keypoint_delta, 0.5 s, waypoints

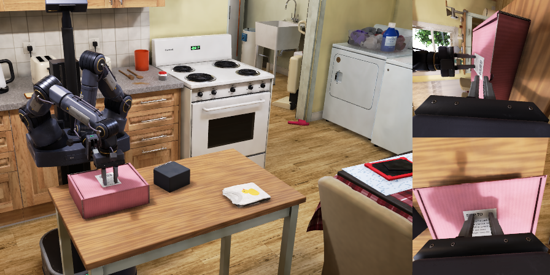R -355 846 1554, 0 100 0, -88 0 -48, 33. L -431 832 1697, 47 32 -83, -15 95 28, 8. Base. Camera 943, 1 38 92, 100 -3 0

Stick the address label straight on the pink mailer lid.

R501503500503500502495500498 L497516510493522510497515503 B500500500
